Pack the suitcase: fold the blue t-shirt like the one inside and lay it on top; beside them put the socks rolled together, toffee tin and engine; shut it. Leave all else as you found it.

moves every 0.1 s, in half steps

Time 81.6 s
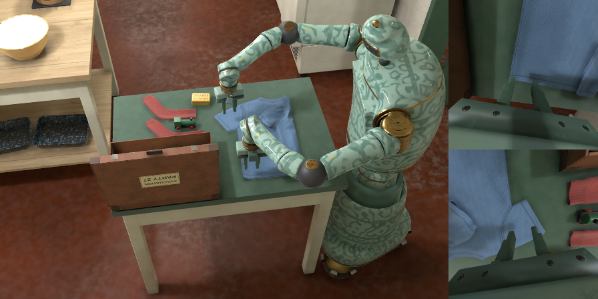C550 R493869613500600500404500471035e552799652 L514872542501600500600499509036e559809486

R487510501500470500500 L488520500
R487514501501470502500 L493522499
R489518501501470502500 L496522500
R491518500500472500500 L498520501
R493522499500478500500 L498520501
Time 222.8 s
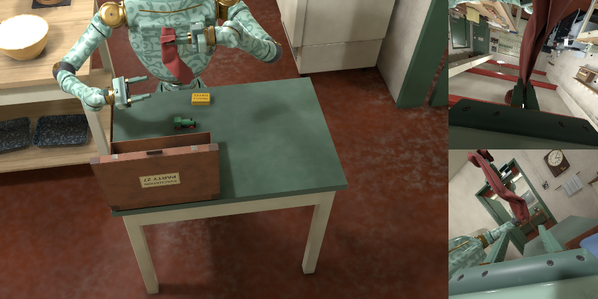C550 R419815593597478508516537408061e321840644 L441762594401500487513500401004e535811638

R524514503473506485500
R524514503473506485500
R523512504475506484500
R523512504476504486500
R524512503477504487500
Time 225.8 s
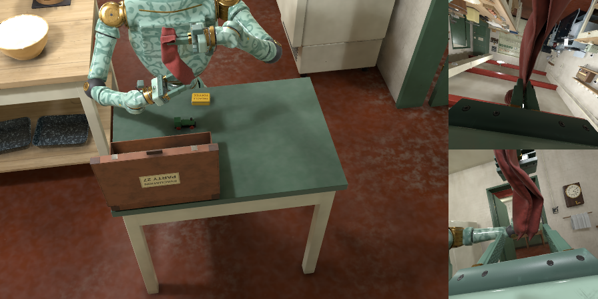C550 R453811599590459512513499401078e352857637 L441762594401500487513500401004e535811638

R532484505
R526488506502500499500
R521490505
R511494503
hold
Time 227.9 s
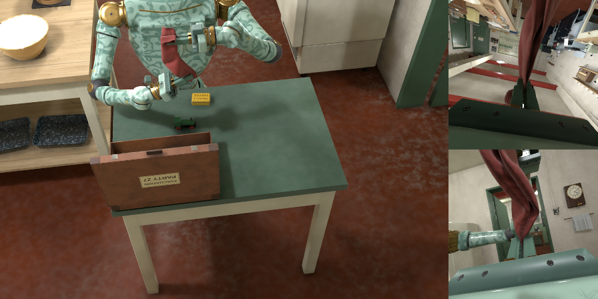C550 R459807600590458512513499401004e356855634 L441762594401500487513500401004e535811638

hold
hold
R498498501
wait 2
R498500501499500503500
R495502498499500507500e481482490
R492504498498500513500
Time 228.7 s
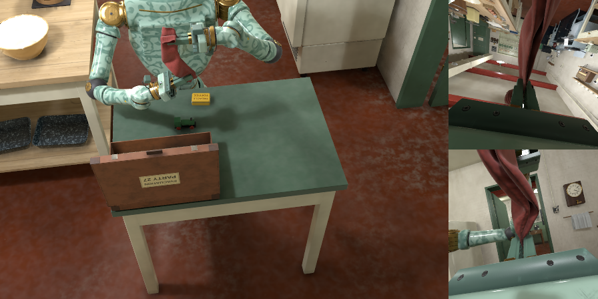C550 R459807599592462512513500401004e355854633 L441762594401500487513500401004e535811638

R489506497497500515500
R487506498498500517500
R486508496497500520500
R485508494498500522500
R485508494498500522500
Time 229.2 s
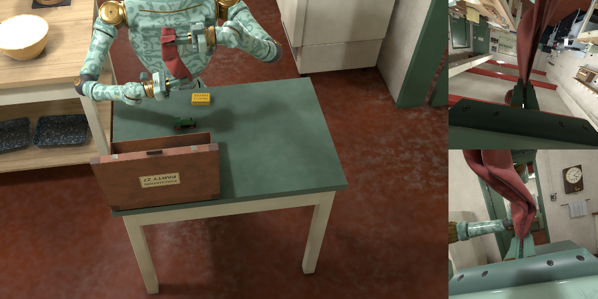C550 R455809598597478513513500401004e346844629 L441762594401500487513500401004e535811638

R486508496496500523500
R486506496496500523500
R488506495497500520500
R489506497498500517500
R492504498499500514500
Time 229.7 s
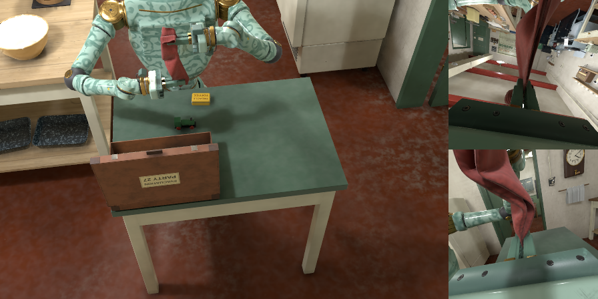C550 R452811597599496513513500401004e339834626 L441762594401500487513500401004e535811638

R492502498499500510500
R496502500498500505500
R498500501
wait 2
R501500502
R501504502
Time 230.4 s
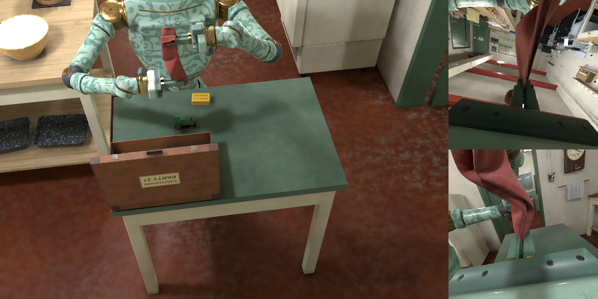C550 R451811596599500513513500401004e338831625 L441762594401500487513500401004e535811638

R501508502
R500510500
R498510501
R499508503
R501508502
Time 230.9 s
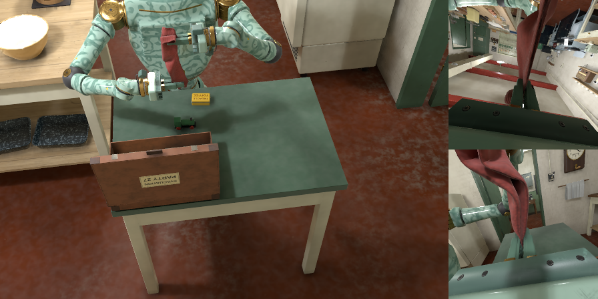C550 R451814596599500513513500401004e338832626 L441762594401500487513500401004e535811638

R501508502
R501510502
R499510503
R498510501
R501498502
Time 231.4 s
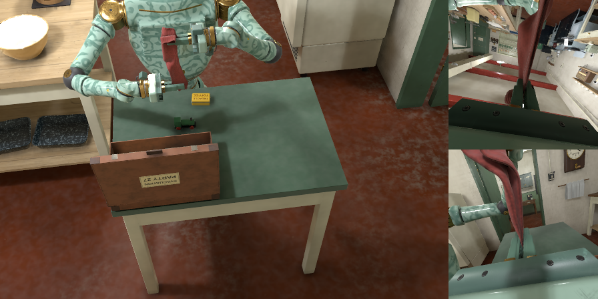C550 R451816596599499513513500401004e338834626 L441762594401500487513500401004e535811638

hold
R501498502 L501498502
hold
hold
hold
L499498503486500499500
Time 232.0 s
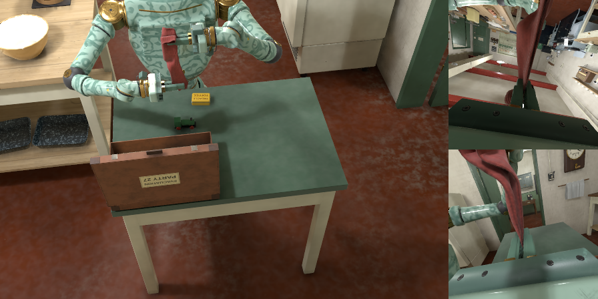C550 R451815596599500513513500401004e338833626 L441762594401500487513500401004e535811638

R500498500 L499498503470500496500
R499496498 L498498501463500495500
R500494500 L498498501459500495500
R500494500 L498498501451500495500
R500494500 L501498502448500492500
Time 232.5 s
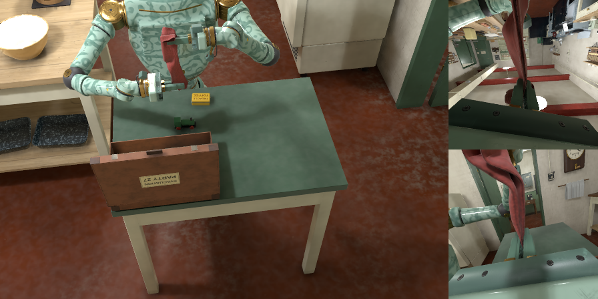C550 R451815596599500513513500401004e338833626 L441762594401500487512465407004e532814637

R501492497 L501498502445502491500
R501492497 L499498503441502492500
R501492497 L498498501439500493500
R500490500 L499498503436500492500
R500490500 L499498503433500491500
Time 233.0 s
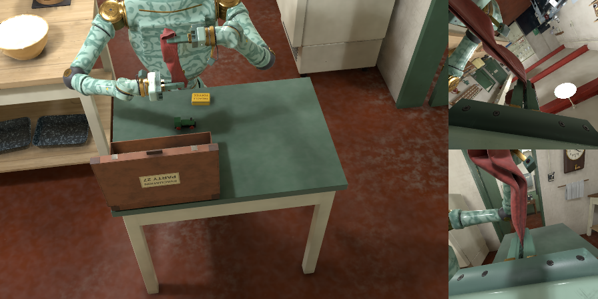C550 R451812595599500513513500401004e338832625 L441762594401501487507421440004e528818635

R501490497 L499498503432502492500e473520492
R501492497 L498500501432502492500
R501492497 L498500501432500492500
R499492498 L499498503429500491500
R499490498 L501498502429500491500
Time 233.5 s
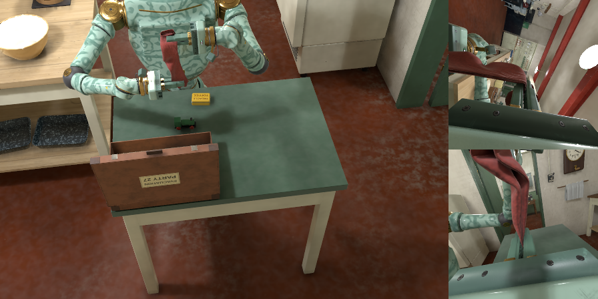C550 R452810594599500513513500401004e339830624 L441762594401500487500400499004e521822633

R501490497 L500498500431500490500e471512493
R502490499 L498498501432500492500
R500490500 L499498503432502492500
R500490500 L499498503433500491500
R500488500 L499496503436500492500
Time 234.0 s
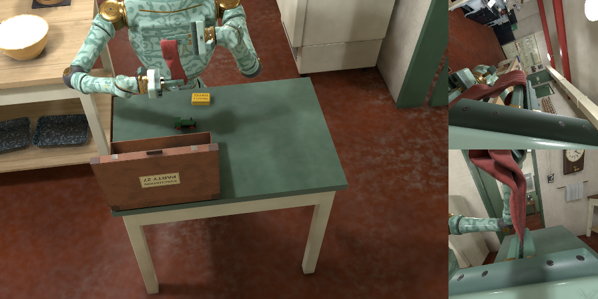C550 R452808593599500513513500401004e339829623 L441762594401500487492419559004e515825632

R499490503 L499498503441500492500e477506495
R499490503 L501498502443500492500
R501492502 L498498501446500493500
R501492502 L498498501449500494500
R501492502 L499498503453500494500
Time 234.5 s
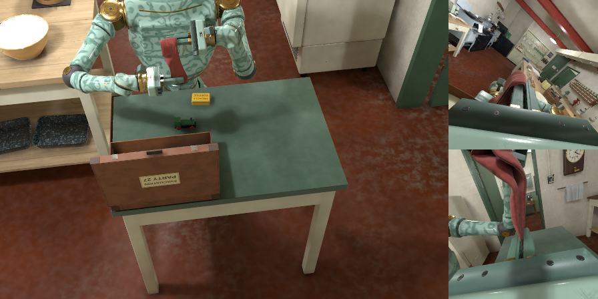C550 R452805593599500513513500401004e339828623 L441762594401500487488460591004e510827631

R498492501 L501496502460500494500
L501498502466500496500e483502498
R499498503 L499498503480502497500
hold
R501500502
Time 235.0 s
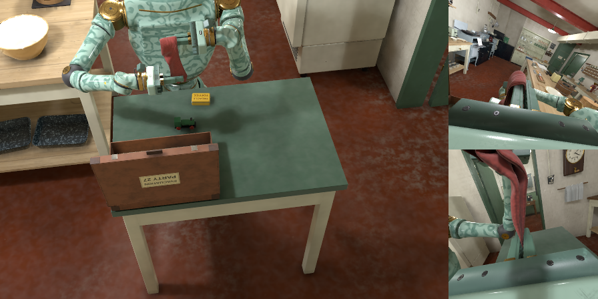C550 R452804593599499513513500401004e339827622 L441762594401501488488482598004e507827631

hold
L501498502498500501500
hold
hold
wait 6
R501498502 L498498501485500497500
